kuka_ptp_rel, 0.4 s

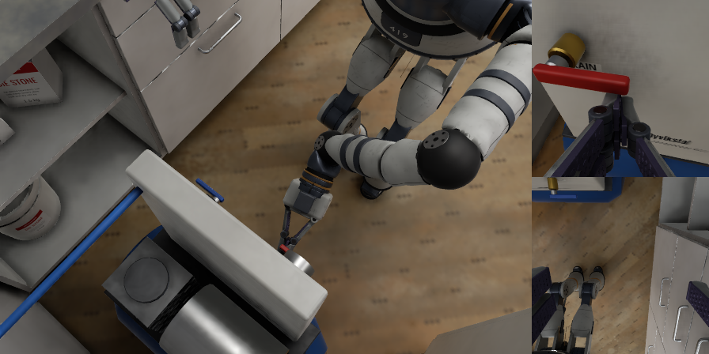R joints 163 41 70 77 -60 -109 35, 448 -266 992, 0 0 -100, 0 -100 0, 120. L joints 120 4 43 100 -154 -82 140, 547 76 643, 86 17 -48, 20 -98 1, 0. Torso joints 336. Camera 748 214 1616, -29 -25 -92, -63 77 -1

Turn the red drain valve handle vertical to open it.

R: PTP_REL {A1 0.08, A2 -0.09, A3 0.03, A4 -0.08, A5 0.03, A6 -0.07, A7 0.02}
L: PTP_REL {A1 5.85, A2 2.83, A3 3.07, A4 5.75, A5 3.22, A6 -1.12, A7 -2.89}
L: GRIP(0.4)
